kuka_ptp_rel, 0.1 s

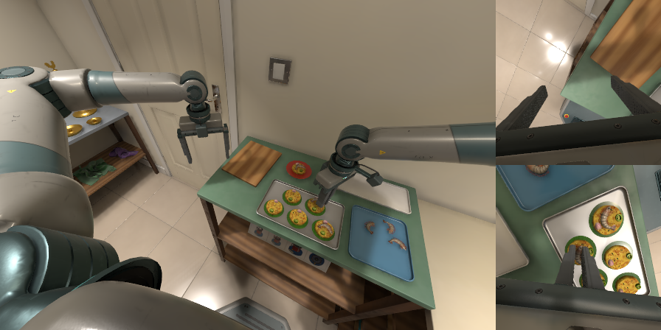R joints 101 22 -113 108 -86 69 28, 546 -64 48, 0 -1 -100, -82 57 0, 13. L joints 104 64 -105 117 94 -85 87, 517 368 122, 0 0 -100, 57 -82 0, 128. Torso joints 701. Base. Camera 130 34 578, 64 28 -71, 41 -91 0

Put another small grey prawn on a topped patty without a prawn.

R: PTP_REL {A1 -0.72, A2 0.37, A3 -0.23, A4 0.07, A5 -0.98, A6 -0.83, A7 0.04}
R: GRIP(12.0)
